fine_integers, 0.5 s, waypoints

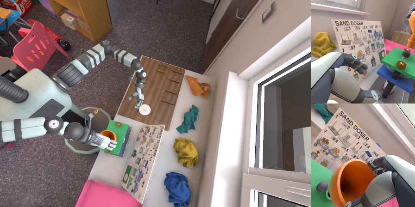R 440 84 1075, -8 6 -100, 98 21 -7, 81, tips 13 -15 102, 18 90 104, 4 84 106, -11 79 102. L 376 346 947, -15 -85 -51, -98 18 0, 47, tips 13 -9 104, 20 -69 105, 5 -69 105, -8 -34 55. Base. Camera 625 131 1829, -14 33 -93, 79 60 10
43983,8442,107465,-19159,-23641,65,8060,1302,-1495,10156,1803,9021,10382,378,8356,10563,-1082,7898,10212,37638,34563,94656,14176,-17009,8169,4677,1282,-937,10416,1954,-6859,10499,548,-6889,10532,-831,-3391,5502,0,0,0

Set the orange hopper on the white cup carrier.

43861,8506,106324,-18903,-24471,73,7367,1018,283,10485,1609,6664,10866,454,7001,10531,-989,7669,10240,37634,34571,94679,14177,-16990,8172,4648,1295,-858,10409,1945,-6876,10503,539,-6888,10492,-855,-3380,5458,3,18,6
